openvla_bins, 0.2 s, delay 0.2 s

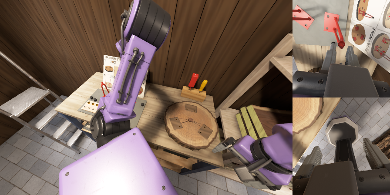R 283 219 323, 0 66 75, 53 64 -56, 94. L -116 -134 683, 0 65 76, 41 -69 60, 24. Base. Head 58 49. Camera 665, 0 -66 -75

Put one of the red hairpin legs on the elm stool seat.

128 128 128 128 128 128 255 128 130 130 128 128 128 65 128 128 128 128 128
